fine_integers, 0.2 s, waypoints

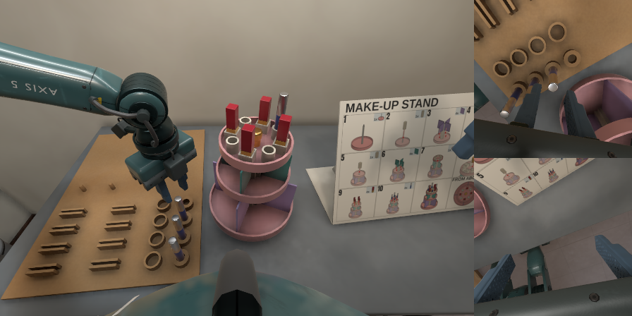R 302 -351 319, -1 -1 -100, -16 -99 1, 110. L 378 131 138, 0 0 -100, 77 -64 0, 32. Base. Camera 111 0 499, 71 0 -70, 0 -100 0
30178,-35066,31946,31224,-2452,-121,11000,37850,13061,13800,-28458,-13293,-21,3198,0,0,0

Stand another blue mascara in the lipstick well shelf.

30195,-35088,31932,31223,-2451,-120,11000,37850,13061,13100,-28456,-13294,-21,3198,8,-5,-1
